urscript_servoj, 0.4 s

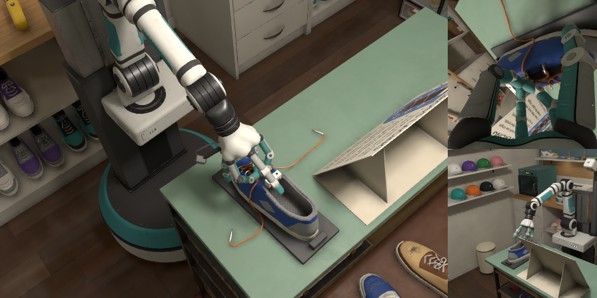R joints 5 -1 107 13 43 -112, 623 -8 127, 53 11 -84, -18 98 2, 0, tips 0 -9 132, 94 -30 143, 6 2 134, -5 2 135, -90 -29 145. Torso joints 454. Base. Camera 1087 -420 1114, -48 33 -81, 66 75 -8
servoj([0.0865, -0.0193, 1.8724, 0.2302, 0.7521, -1.9571])
rq_move(255)
set_thumb([0.000, -0.009, 0.132])
set_index([0.094, -0.030, 0.143])
set_middle([0.006, 0.002, 0.134])
set_ring([-0.005, 0.002, 0.135])
set_little([-0.090, -0.029, 0.145])
set_torso([0.454])
set_base([0.000, 0.000, 0.0000])

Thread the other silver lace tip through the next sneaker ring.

servoj([0.1930, 0.0182, 1.7687, 0.3783, 0.9487, -2.1229])
set_thumb([0.000, -0.006, 0.129])
set_index([0.086, -0.028, 0.147])
set_middle([0.001, 0.000, 0.131])
set_ring([0.000, -0.001, 0.131])
set_little([-0.086, -0.028, 0.147])
set_base([0.000, 0.000, 0.0002])
